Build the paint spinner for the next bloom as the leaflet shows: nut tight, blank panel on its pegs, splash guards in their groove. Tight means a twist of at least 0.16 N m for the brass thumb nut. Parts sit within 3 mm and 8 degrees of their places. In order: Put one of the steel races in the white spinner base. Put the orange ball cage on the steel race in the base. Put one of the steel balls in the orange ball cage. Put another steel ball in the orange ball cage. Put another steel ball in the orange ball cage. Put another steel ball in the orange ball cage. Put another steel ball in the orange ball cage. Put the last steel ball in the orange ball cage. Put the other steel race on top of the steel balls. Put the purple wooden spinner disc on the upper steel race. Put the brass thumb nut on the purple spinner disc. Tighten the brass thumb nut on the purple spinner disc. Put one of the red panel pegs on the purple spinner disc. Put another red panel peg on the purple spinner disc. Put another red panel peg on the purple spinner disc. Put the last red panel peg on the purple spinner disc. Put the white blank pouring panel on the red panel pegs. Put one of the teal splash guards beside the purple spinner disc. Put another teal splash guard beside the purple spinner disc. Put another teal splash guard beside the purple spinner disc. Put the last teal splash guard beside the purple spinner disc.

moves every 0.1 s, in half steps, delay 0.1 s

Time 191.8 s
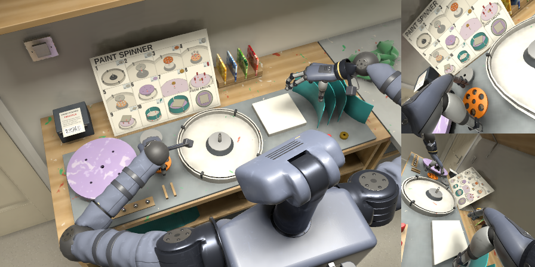C555 R581755470477597508408475531096t515488623i524605624m506606625r490540566l479539560e660718397 L457786425500600500534500406094t515508624i524399625m506399625r490459566l479461560e415748339

L498524501t500496500i500505500m500505500
L498528501t500496500
L500522500t500496500i500504500m500505500
L500514500t500496500i500505500m500505500
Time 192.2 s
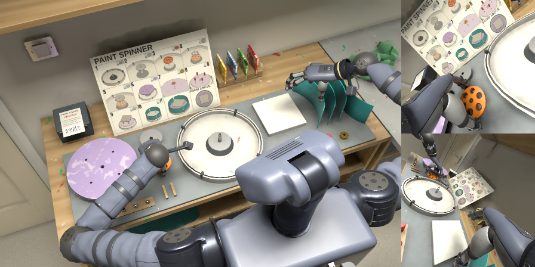C555 R581755470477597508408475531096t515488623i524605624m506606625r490540566l479539560e660718397 L457791425500600500534500406084t515503625i523404625m506404625r490459566l479461560e415749338

L500506500t500496500m500505500
Lt500496500i500504500m500505500
Lt500496500i500505500m500505500
Lt500501500i501500500m500501500
Lt500494501i500502501m500502500r500500499l500500499
